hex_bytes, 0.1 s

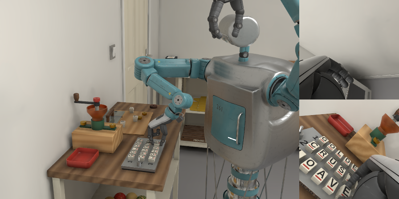R 36 576 1199, 1 100 -1, -98 1 21, 9, tips 15 29 124, 15 63 125, 7 44 63. L 194 65 778, 0 100 0, 88 0 47, 45, tips 15 -17 124, 21 -77 125, 4 -77 125. Base. Camera 1471, 0 30 95, 100 -1 0

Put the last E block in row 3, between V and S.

7FF800827800800800FFF80080080080080080080080080080080080080080080088B800800800800800800800800800800800800
